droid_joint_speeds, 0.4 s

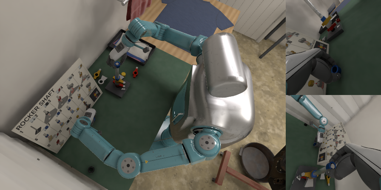R joints 77 29 -44 109 64 -94 19, 507 -94 258, 5 -1 -100, 73 68 3, 23, tips 14 25 124, 21 62 126, 4 63 125. L joints 77 28 -78 57 106 -61 -67, 592 150 17, 5 1 -100, -12 99 0, 22, tips 15 -28 124, 22 -66 125, 4 -64 125. Torso joints 304. Base. Camera 357 414 1012, -2 -44 -90, -97 -20 11

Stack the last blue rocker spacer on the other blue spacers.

[-0.21, 0.06, -0.06, 0.08, -0.14, 0.15, -0.02, 0.92, 0.000, 0.000, 0.000, 0.000, 0.000, 0.000, 0.000, 0.000, 0.000, 0.00, 0.00, 0.00, 0.00, 0.00, 0.00, 0.00, 0.92, 0.000, 0.000, 0.000, 0.000, 0.000, 0.000, 0.000, 0.000, 0.000, 0.000, 0.000, 0.000, 0.000]
